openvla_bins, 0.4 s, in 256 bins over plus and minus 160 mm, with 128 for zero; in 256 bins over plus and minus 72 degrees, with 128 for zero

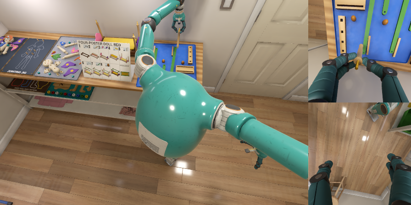R 552 296 907, 5 50 87, -19 -85 50, 126, tips 0 -75 146, 12 74 147, -12 74 147. L 196 -570 1247, 12 51 85, -99 -2 16, 10, tips 0 13 144, 12 -14 146, -12 -14 146. Base. Camera 1024, -5 -51 -86

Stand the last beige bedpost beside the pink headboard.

128 128 128 128 128 128 255 128 128 128 128 128 128 128 128 128 128 128 128 128 128 128 0 128 128 128 128 128 128 128 128 128 98 180 128
